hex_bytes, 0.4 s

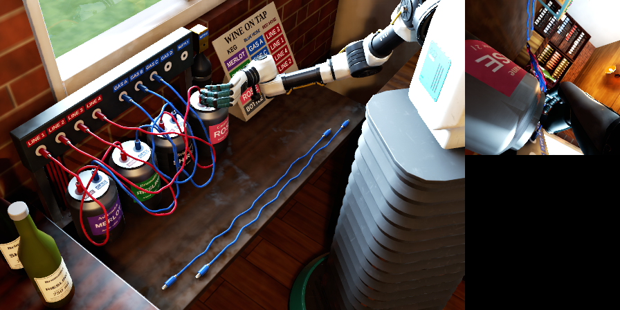R -77 970 1177, -99 3 -11, 11 -3 -99, 7, tips 15 39 122, 22 61 125, 3 61 125, -13 57 122, -28 58 109. Base. Camera 1187, 1 72 69, 100 -1 0

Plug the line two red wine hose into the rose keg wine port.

82E7FF7FD80A801825FFF8038127F57FF7F17F880C7EF8037FE7EF7FB7FE7EE800800800800
